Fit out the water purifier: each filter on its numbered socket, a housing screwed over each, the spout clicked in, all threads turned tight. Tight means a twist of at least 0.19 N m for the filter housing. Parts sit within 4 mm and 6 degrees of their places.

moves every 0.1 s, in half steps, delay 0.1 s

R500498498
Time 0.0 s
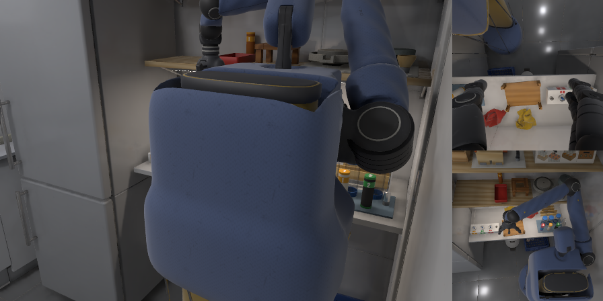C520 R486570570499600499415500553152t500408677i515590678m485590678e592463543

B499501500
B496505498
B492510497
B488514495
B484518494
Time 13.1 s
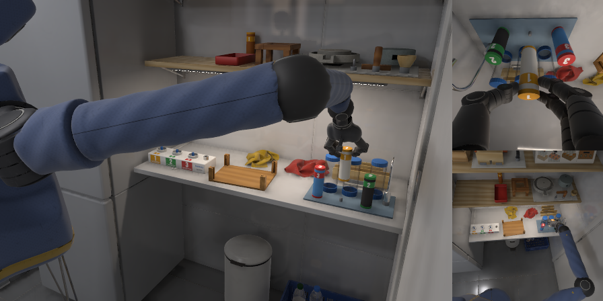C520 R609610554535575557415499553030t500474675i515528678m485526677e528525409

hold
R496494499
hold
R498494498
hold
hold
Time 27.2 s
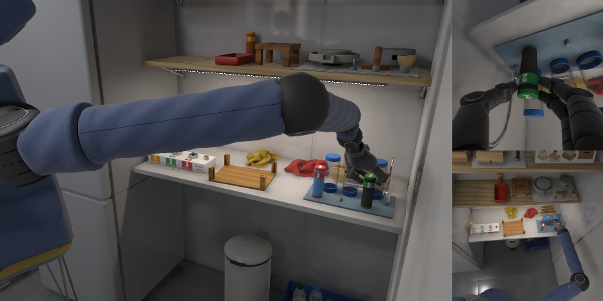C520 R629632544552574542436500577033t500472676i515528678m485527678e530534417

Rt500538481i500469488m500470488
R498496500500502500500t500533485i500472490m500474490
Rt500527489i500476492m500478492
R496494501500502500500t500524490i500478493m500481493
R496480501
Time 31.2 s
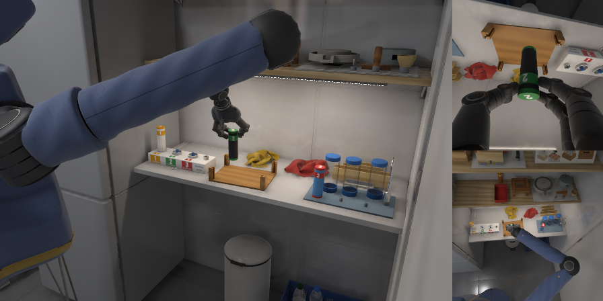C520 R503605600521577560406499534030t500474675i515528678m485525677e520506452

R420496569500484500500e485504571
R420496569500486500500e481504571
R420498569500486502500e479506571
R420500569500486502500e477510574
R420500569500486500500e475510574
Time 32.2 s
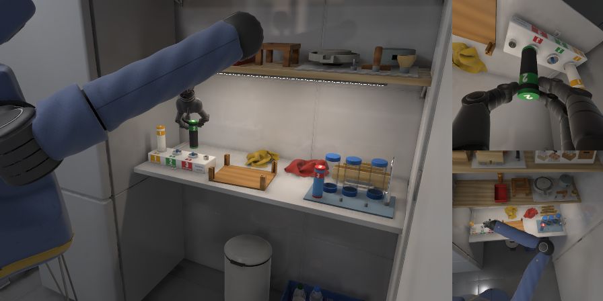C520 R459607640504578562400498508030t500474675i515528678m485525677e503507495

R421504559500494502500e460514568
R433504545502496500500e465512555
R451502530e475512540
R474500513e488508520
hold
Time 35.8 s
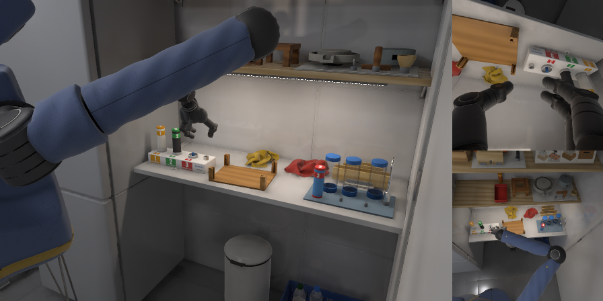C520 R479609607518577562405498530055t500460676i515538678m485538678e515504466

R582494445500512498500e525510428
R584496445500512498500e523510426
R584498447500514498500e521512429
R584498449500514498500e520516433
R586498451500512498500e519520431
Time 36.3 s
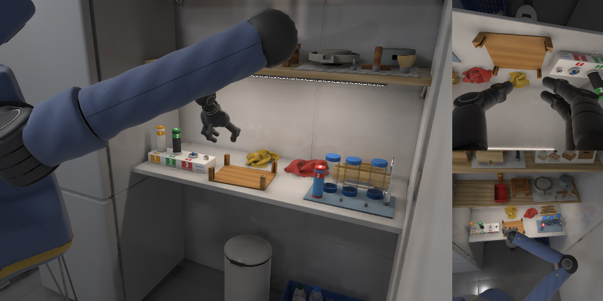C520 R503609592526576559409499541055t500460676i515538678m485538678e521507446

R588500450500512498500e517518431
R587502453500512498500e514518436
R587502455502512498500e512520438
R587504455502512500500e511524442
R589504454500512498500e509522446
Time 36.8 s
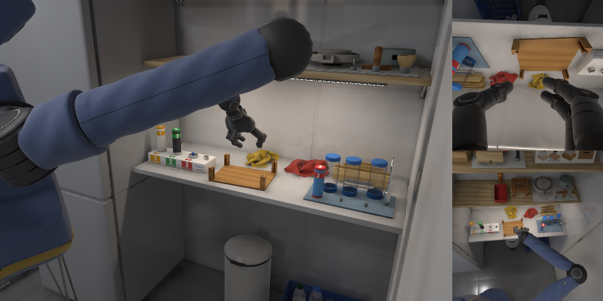C520 R528610578533575557414499551055t500460676i515538678m485538678e525511428

R589506456500512498500e508522451
R589506458502512498500
R591508458502512498500
R592508460500510498500e507528459
R590510462500508498500e504520465
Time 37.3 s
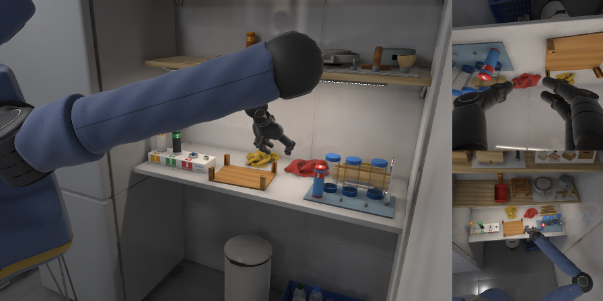C520 R554613566539575553420500559055t500460676i515538678m485538678e526517415

R590512464502508500500e504524467
R588516466502508500500e505526473
R587518469500506498500
R570516477500504498500
R546512484
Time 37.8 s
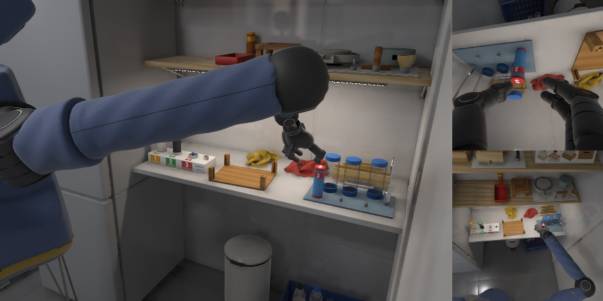C520 R578618557542575551423500564055t500460676i515538678m485538678e527523408

R521504491
hold
hold
hold
R510518515
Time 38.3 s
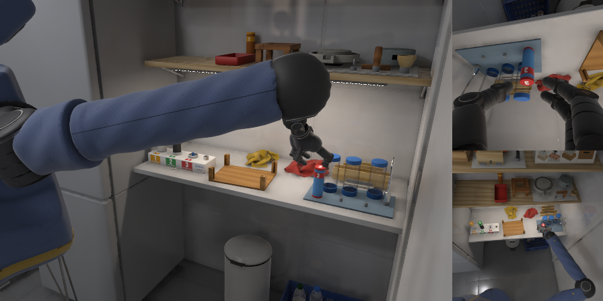C520 R581619556543574551423500564055t500460676i515538678m485538678e527524407

R524538527
R526544531500498498500e509522537
R522538527500496498500
R517528524502496500500
R512520519502496500500t500504500i500496500m500496500
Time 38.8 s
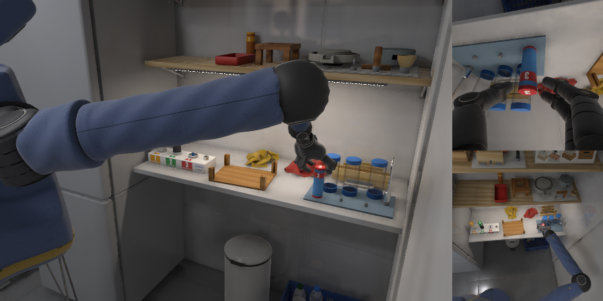C520 R588630563542574552422500563055t500460676i515538678m485538678e529529416

R505510509t500512500i500488500m500489500
Rm500489500
R496496501500502498500t500501500i500499500m500499500
Rt500509497i500493498m500493498
R496496502500502500500t500524491i500482494m500482494
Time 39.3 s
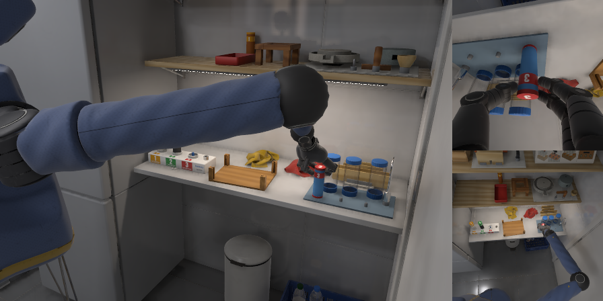C520 R589632565542574552422500562037t500470676i515529678m485529677e530530418

Rt500538482i500470489m500470489
R498496500500502500500t500537482i500468488m500472489
Rt500532485i500471489m500475491
R496496501500502500500t500526490i500475492m500480494
R496494501t500525490i500477492m500481494
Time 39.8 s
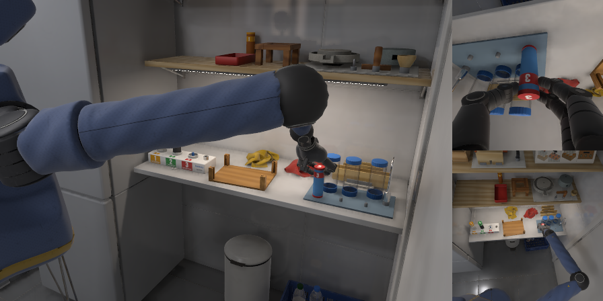C520 R589632565542574552423500564030t500474675i515528677m485525677e530530419

R498480498
R498464498
R496452501
R496450501e496480502
R498466500
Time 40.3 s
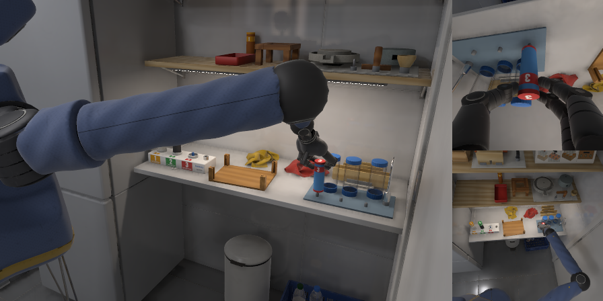C520 R589624564543574552423500564030t500474675i515528677m485525677e529526417

Rt500529488i500474491m500477492
R498496500500502500500t500532485i500471489m500475490
Rt500536482i500468487m500472488
Rm500472489
hold
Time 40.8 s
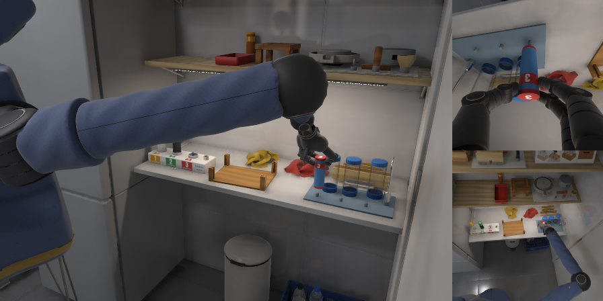C520 R589622565543574551423500564030t500474675i515528677m485525677e529525417

Rt500535483
R491482505
R479454513500498500500
R461434525500494500500
R440430538498490500500e491466521
R425440548498488500500e490464530
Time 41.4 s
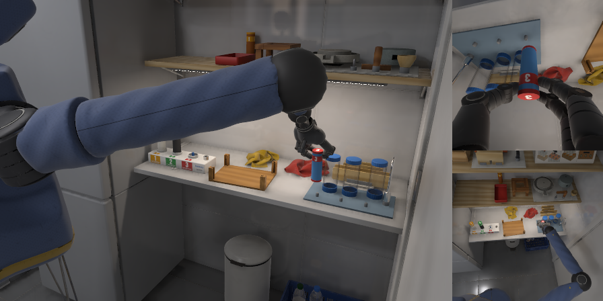C520 R584612569541574553421500562030t500474675i515528677m485525677e527520419

R416452553498486500500e492472533
R412464554498484500500e494480531
R408472554500484502500e496488535
R408476554500484502500e496490535
R406482554500484500500e495488541
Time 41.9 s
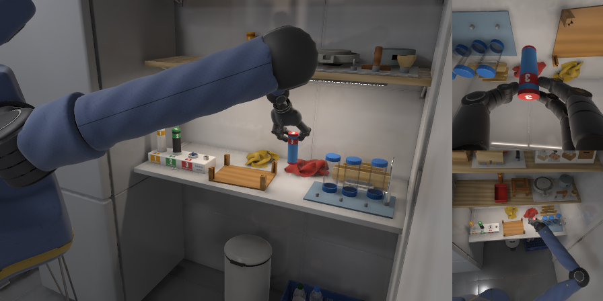C520 R561602583533575557414500551030t500474675i515528677m485525677e525512428

R404486557500484500500e493488543
R404488555498484502500
R408492552498484502500
R408496554500484502500e496502547
R406498554500484502500e492498551
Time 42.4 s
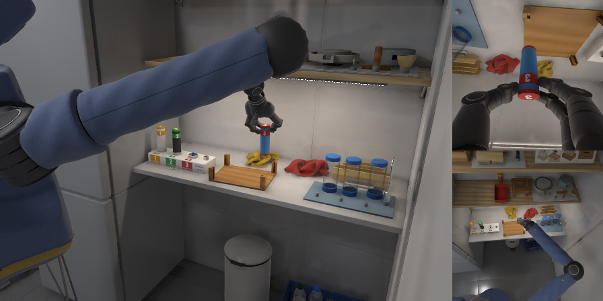C520 R535600599524576561407499537030t500474675i515528677m485525677e523509441

R404500555500482500500e491498554
R406502554500484500500e489500558
R406502554498484502500e489504558
R406504554498484502500e489506558
R406506552500486502500e488506560
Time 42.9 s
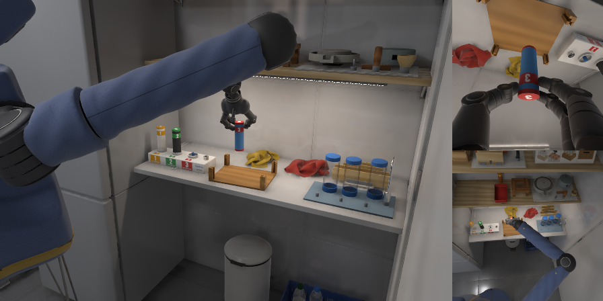C520 R509601614513577563403499523030t500474675i515528677m485525677e519508458

R404508553500486500500e484506563
R406510552500486500500e482510565
R406510554500486502500e480512567
R408510556500488502500e478510567
R408514554500490500500e475512570
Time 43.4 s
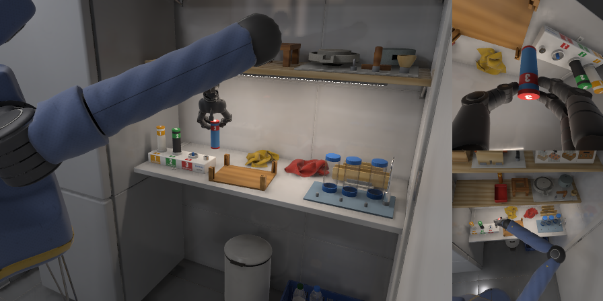C520 R484604629505577564401498510030t500474675i515528677m485525677e513508476

R406516554500490500500e473516572
R421514546e476516562
R440510536502496500500e480512547
R460506521
R483500508
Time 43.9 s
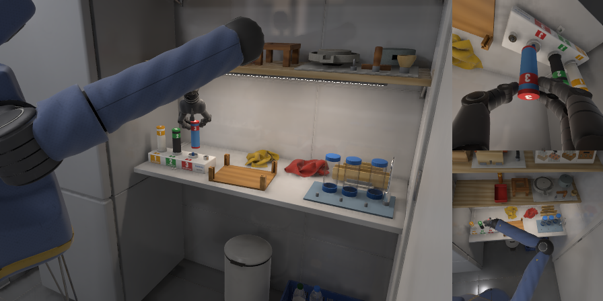C520 R463609642501577564400498504030t500474675i515528677m485525677e506510492

hold
hold
hold
R495518509498502502500
R496536517
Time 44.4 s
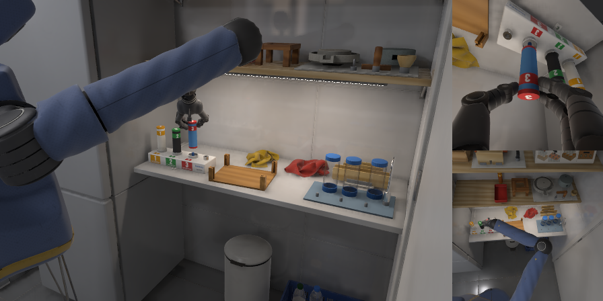C520 R462609643500577564400497504030t500474675i515528677m485525677e506511493

R496542515
R497536506
R496534499e505524507
R496530499e503522508
R496516501e502516504
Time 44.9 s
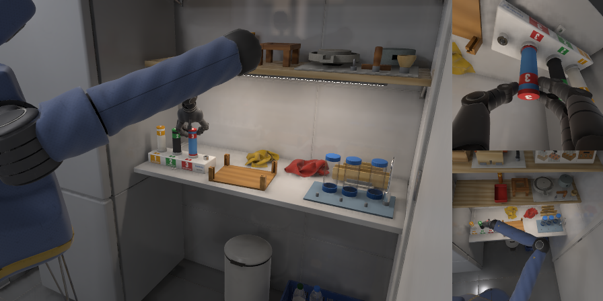C520 R462620645500577564400496505030t500474675i515528677m485525677e506518496

R498506500e502510502
Re502508502
hold
Rt500527489i500475491m500478492
R496502501500502500500t500509497i500491498m500492498
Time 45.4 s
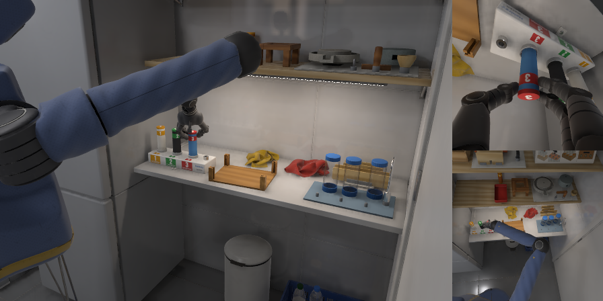C520 R462622645500577564400496505030t500474675i515528677m485525677e507519496

Rt500499500i500501500m500501500
R498502500500502500500t500498500i500502500m500502500
R498500498t500497500i500503500m500503500
R496486488500502500500t500497500i500504500m500503500
R496468472500504500500t500491501i500508500m500510500
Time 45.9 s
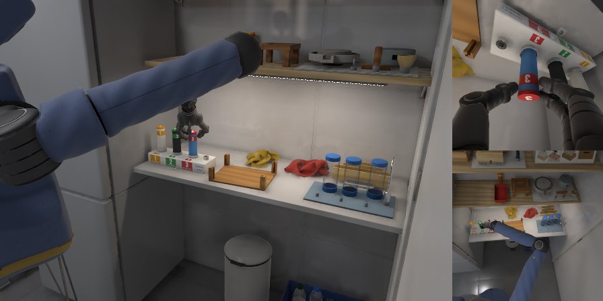C520 R462621644501577564400496506038t500470675i515531678m485529677e507518496

R510452452500510500500i500506500m500509501e509466463
R528446436500518498500e512456450
R548452433500524498500t500497501e513462446
R562462436500528498500e513470448
R573470438500530498500e514476450
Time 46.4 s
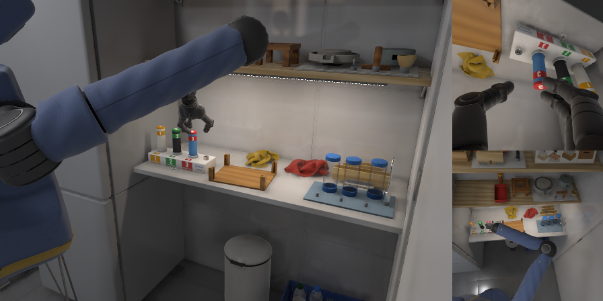C520 R472609628513576563403497524053t500462677i515537678m485537678e510508482

R577476444499532496500t500496500i500504500m500504500e512480456
R582482447499532496500t500490500i500510500m500510500e509484463
R584484451499532496500m500509500e508486467
R587488453500532498500e508490469
R585490455502532498500e507494475
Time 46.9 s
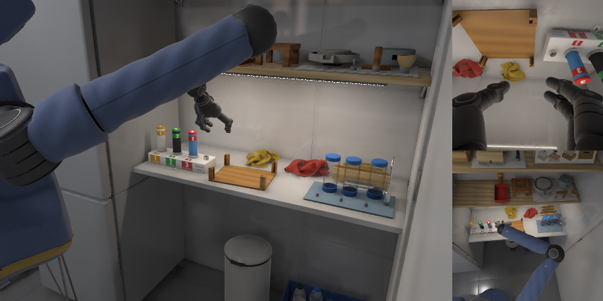C520 R496604613532575557414498551071t500452677i515546678m485546678e513503470

R587492457501532496500e506498481
R589494456499532496500e506500483
R590498460499530496500e506504485
R590500462499530496500e507506489
R592500462499530496500e507508491
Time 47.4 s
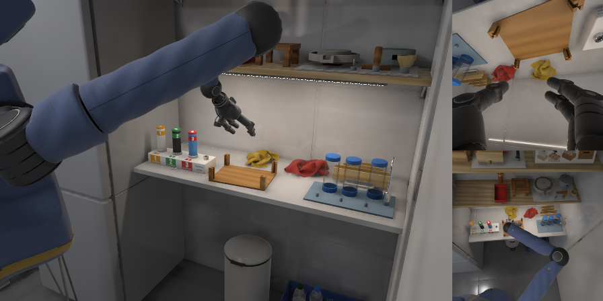C520 R522604600549574546432499573072t500452677i515547678m485546678e515502465

R592500462502528498500e509510489
R592504464502528498500e509514491
R592504464499526496500e509516495
R592506466499524496500e510518497
R593508468500524498500e510520497
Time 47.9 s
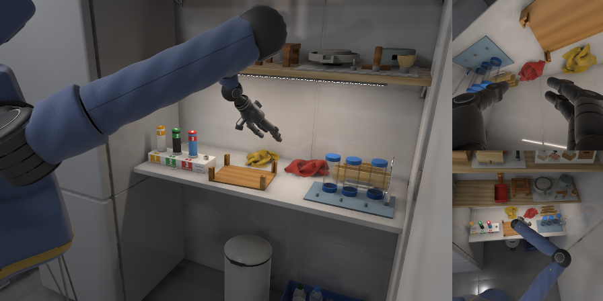C520 R549606590560573533452500588072t500452677i515547678m485547678e517504461

R593508468502524498500e510524499
R593508468501522496500e510524499
R593510470499518496500e512526498
R591514472500516498500e512530498
R591516472502514498500e514534498
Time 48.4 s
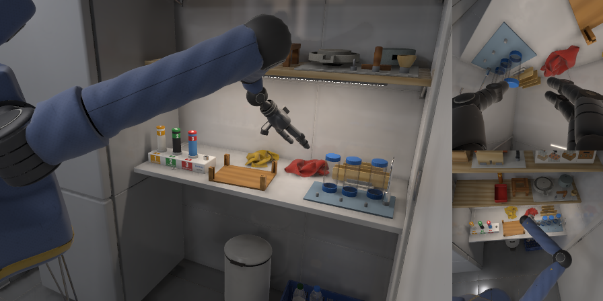C520 R576610581566572521470500595072t500452677i515547678m485547678e519510460

R585516475502510498500e514532496
R570512479500506498500e512528496
R547510486e508520497
R521504493e506514499
R502496500502500498500
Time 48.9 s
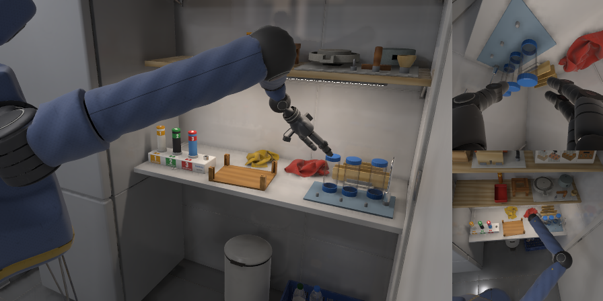C520 R593614576568571517475500597072t500452677i515547678m485547678e522514458

hold
hold
R515516506
R530536510
R536544512500498500500
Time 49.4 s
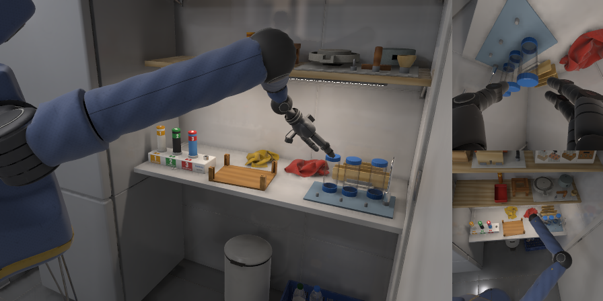C520 R596618577568571518475500597072t500452677i515547678m485547678e522518460

R536538510500496498500
R529528506500496498500
R521520505500496498500t500504500i500496500m500496500
R508508503t500512500i500488500m500488500e501514510
R500502500500500500500t500512500m500488500e499508508
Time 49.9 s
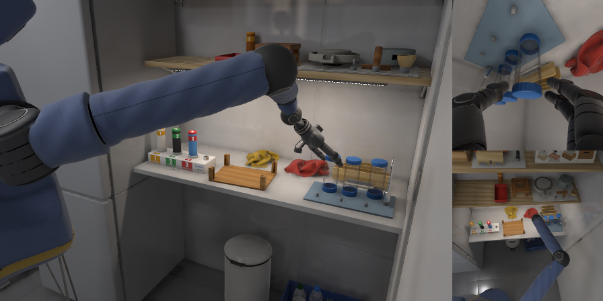C520 R604626579568571519473501596065t500456677i515543678m485543678e523524462

Rt500507500i500494500m500494500e499504504
R496496501500502500500t500509498i500494499m500494499
Rt500524493i500482496m500484496
R498496500500502500500t500537485i500471491m500472491
Rt500538484i500468490m500470490
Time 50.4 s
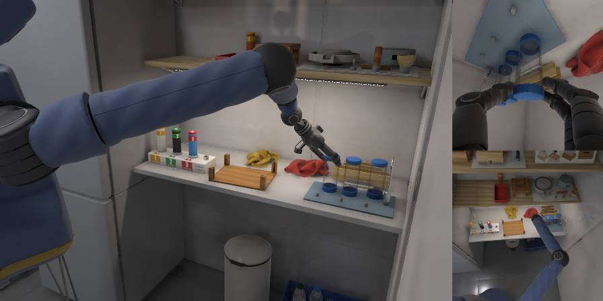C520 R604626579568571518474500597049t500465676i515537678m485535678e523523463

R496496501500502500500t500539484i500466489m500468489
Rt500537485
R496492501500502498500m500468490
R496480501i500466490m500469490
R496464501
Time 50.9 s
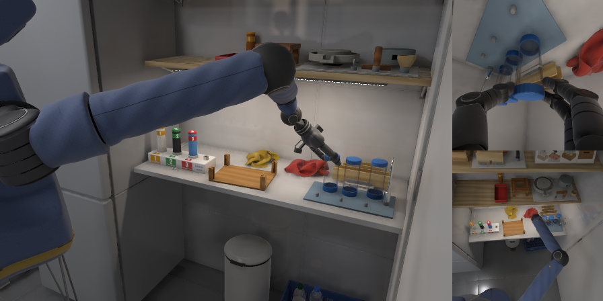C520 R604625579569571517475501597048t500466675i515537678m485535678e523523464

R496450501t500536486i500467490
R496446501
R498464500
R498488500
Rt500535487i500468490m500470491
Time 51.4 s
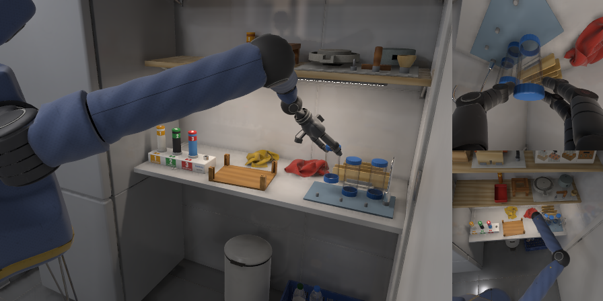C520 R604616579569571517475500597048t500465676i515537678m485535678e522519462

hold
R492492501
R472474506t500534487
R451456512500498500500m500471491e491476505
R432444519500496500500e487466506
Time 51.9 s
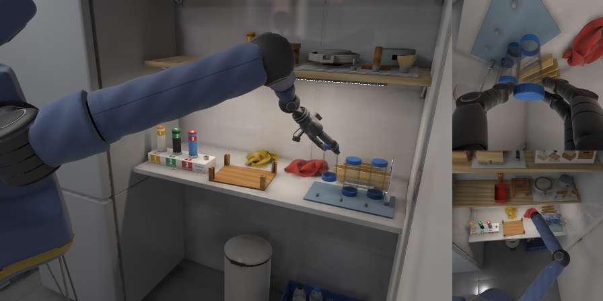C520 R597610581569570518474500597048t500465676i515537678m485535678e521515462

R418438523500494500500e487466506
R413440525500492500500e486468504
R411444528500488502500e486468504
R411450530498486502500e486470504
R407452530498484502500e486472504
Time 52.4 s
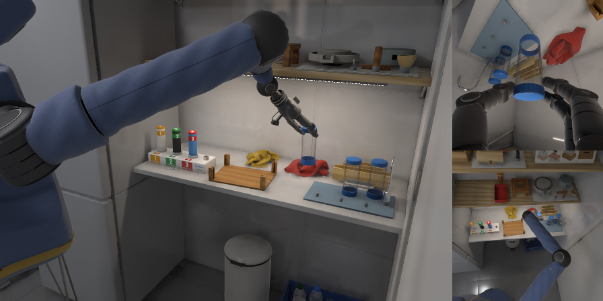C520 R576597588566571524465500594048t500465676i515537678m485535678e517504462

R407456530500484500500e488476502
R405460532500482500500e488478502
R406462536500480502500e488478504
R406466536498478502500e490482503
R406468536498478502500e492486503
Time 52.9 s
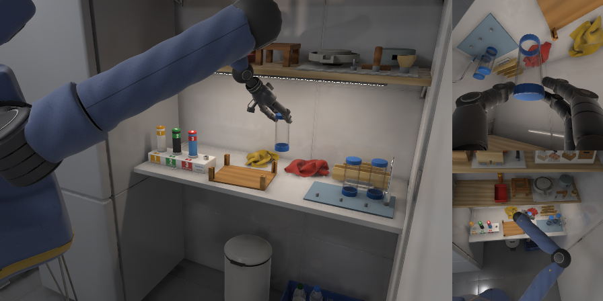C520 R551587597561571536449500586048t500465676i515537678m485535678e512496462

R404470537500476502500e491486505
R406472538500476502500e493488505
R404474539500474502500e493492507
R404476541500474500500e493494509
R404478541500474500500e494498513
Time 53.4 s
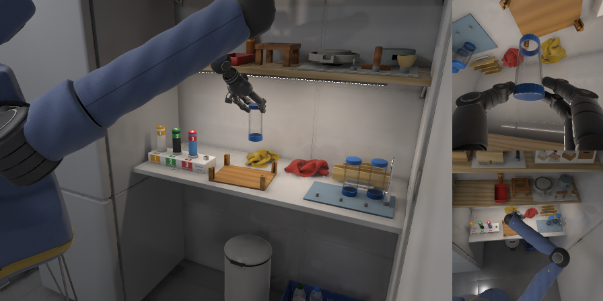C520 R525580608550572548431500572048t500465676i515537678m485535678e509491465

R405480543500472502500e494498515
R407484542500472502500e496500515
R407486542500472502500e494504519
R405488543500472502500e495506521
R407488542500472502500e493506525
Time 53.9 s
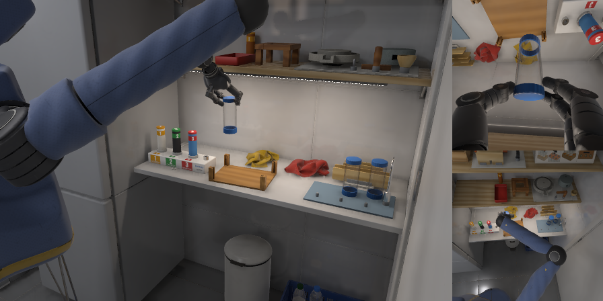C520 R499576620536572559415499552048t500465676i515537678m485535678e506490470

R407490544500472502500e493508527
R407492546500472502500e492510531
R405492548500472502500e490512536
R407494548500474502500e491512537
R405496548500474502500e489514542
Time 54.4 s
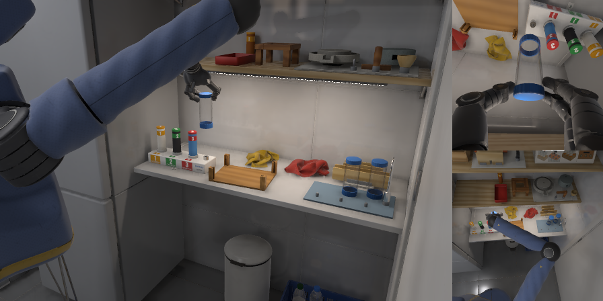C520 R473575634518573566404498529048t500465676i515537678m485535678e502490480

R408496550500474500500e488516544
R408500552500474500500e484518546
R408500552502474502500e482518549
R410502552502476502500e478516551
R410504552500478502500e475518556
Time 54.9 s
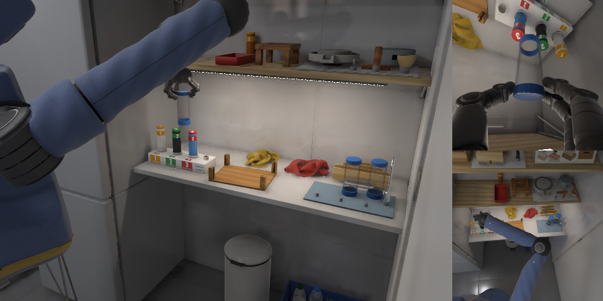C520 R448575648502573569400497505048t500465676i515537678m485535678e495492494

R410506554500480502500e469520560
R412508556502484500500e465520561
R416508553502488500500e463520561
R435506543500492500500e468516550
R451504530e475512538
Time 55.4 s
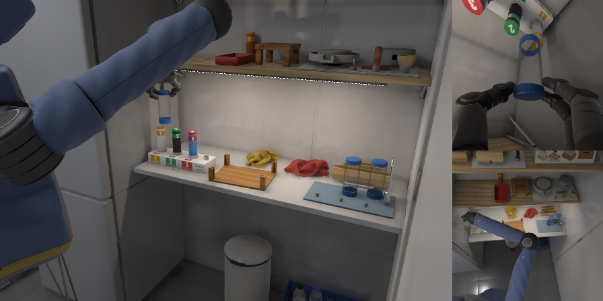C520 R426578663492573568400497492048t500465676i515537678m485535678e485496510

R475502513e488510520
R490500503e499508506
Re504506499
hold
hold
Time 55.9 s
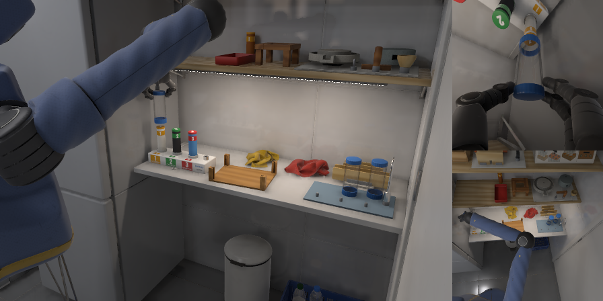C520 R423579664492573568400497491048t500465676i515537678m485535678e483496512

hold
R496518501502494500500
R496540502502490500500
R499554504502484500500
R498556502502478500500e525544503
R500558500500476500500
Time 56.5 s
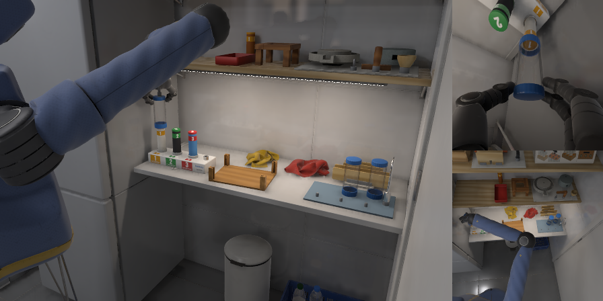C520 R423588665486572568402497482048t500465676i515537678m485535678e488504513

R500556498500476500500
R500556500500476500500
R500556502500476500500
R496550501500482500500e511538507
R496540501500490500500e505528507
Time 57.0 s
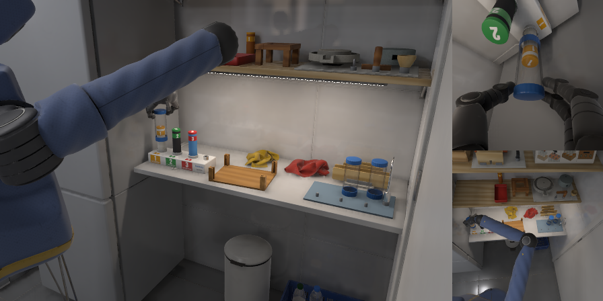C520 R423604665471572563408497461048t500465676i515537678m485535678e492515514

R496528501500498500500e503522508
R496520499500506500500t500534488i500467489
R496512499500516500500
R496508499500524500500
R494504499500528500500
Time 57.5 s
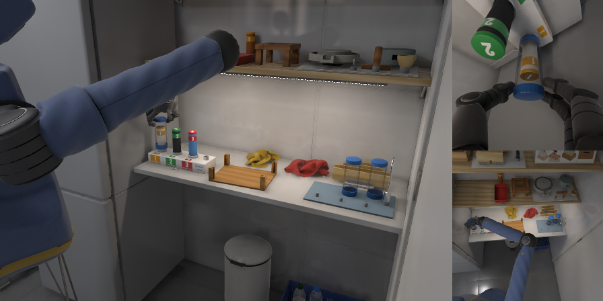C520 R423611665474572564406497466048t500465676i515537678m485535678e492518515

R496504499500528500500
R496504499500528500500
R494504499500528500500e477494521
R494502501500528498500t500533488i500468489m500472491
R494500501500528498500
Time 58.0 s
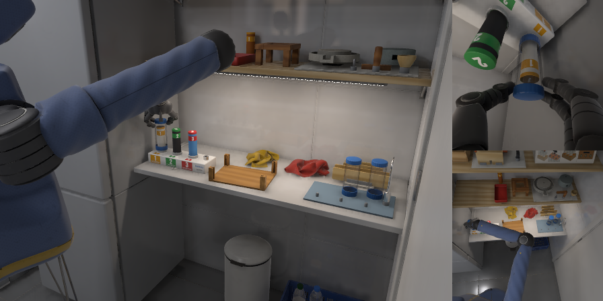C520 R422613665491572569400496492048t500465676i515537678m485535678e487517520

R498498500500528500500
R498498500500530500500
R498498500498530500500
R498498502498526500500
R498498502500516500500
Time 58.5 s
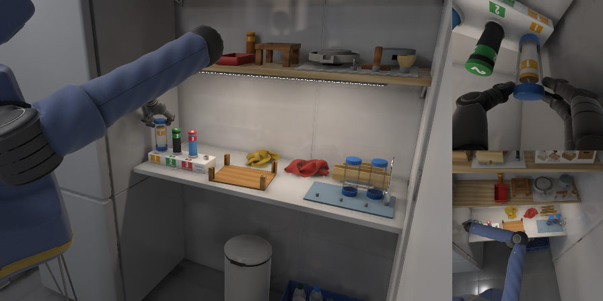C520 R422613665510572568402497518048t500465676i515537678m485535678e479515527

hold
hold
R500498500500502500500t500524492i500476493m500478494
R498498500t500508498i500492498m500492498
Rt500499500i500501500m500501500
